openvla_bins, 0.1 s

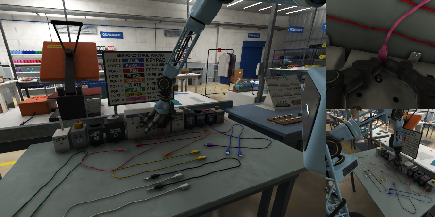R -1 106 959, -8 89 45, -87 16 -47, 0, tips 0 -10 171, 30 127 155, 0 13 176, -30 126 155. Camera 451, -1 -95 -30

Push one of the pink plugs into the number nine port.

128 128 128 128 128 128 11 128 124 128 128 128 128 128 131 128 128 128 128
